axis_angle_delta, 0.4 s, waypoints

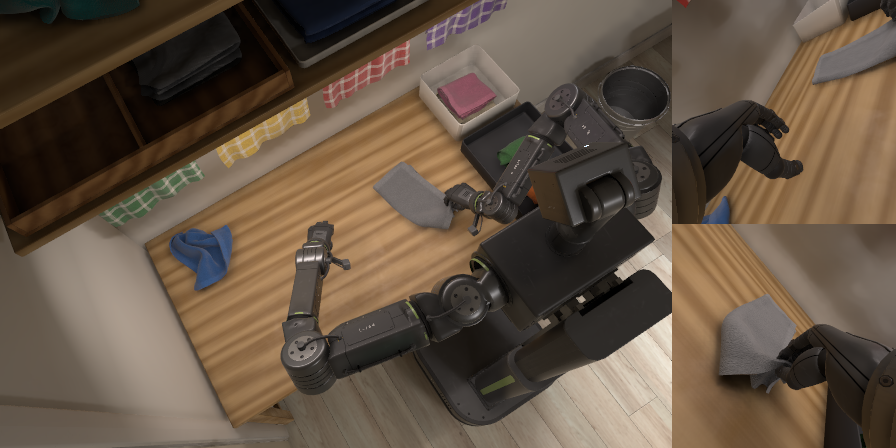R 364 -36 843, 16 4 -99, 96 24 17, 0, tips 12 38 102, 18 51 107, 3 50 106, -11 42 103, -23 43 92. L 431 332 931, 6 -4 -100, -82 57 -7, 42, tips 12 -12 104, 18 -67 105, 3 -67 105, -10 -67 102, -23 -69 92. Base. Camera -59 452 2288, 36 -11 -93, -52 -85 -10

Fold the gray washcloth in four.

right position: -1.0 -0.7 -0.7; thumb: 0.4 2.4 -1.4; index: -0.2 -2.3 -1.0; middle: 0.1 -1.1 -0.6; ring: 0.0 0.1 0.0; little: 0.0 0.0 0.0
left position: 0.0 0.0 0.0; thumb: 0.0 0.0 0.0; index: 0.0 0.0 0.0; middle: 0.0 0.0 0.0; ring: 0.0 0.0 0.0; little: 0.0 0.0 0.0
